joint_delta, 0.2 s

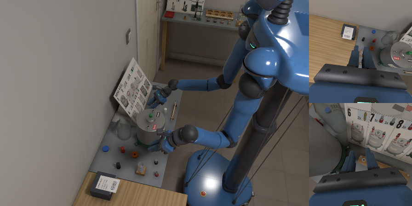R joints -8 2 84 22 -46 147, 575 -87 114, 60 35 -71, 51 -86 0, 32. L joints 39 -3 136 26 -94 153, 452 389 362, 71 1 -71, 2 -100 0, 15. Torso joints 831. Base. Camera 316 1017 1355, 14 -67 -73, -97 -23 2

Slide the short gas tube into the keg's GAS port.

R506505449526544470500 L500500500500500500500 B500500500
